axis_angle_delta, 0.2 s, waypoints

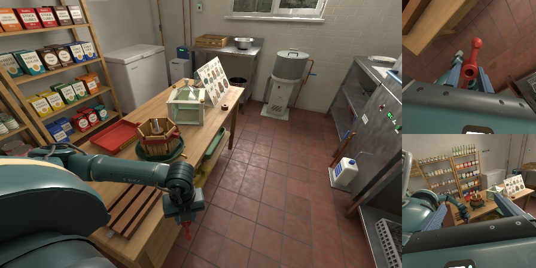R 309 -199 611, 27 96 -7, 96 -27 5, 110. L 306 216 107, 1 0 -100, 67 -74 1, 35. Base. Head 30 38. Camera 103 43 650, 68 39 -61, 50 -87 0

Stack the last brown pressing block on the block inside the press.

right position: 0.1 0.0 0.0
left position: 0.1 0.0 0.1; rotation: 0.20 0.97 -0.14 0.1; gripper: 2.4
base: 4.8 -1.6 6.3
head: -0.1 0.0
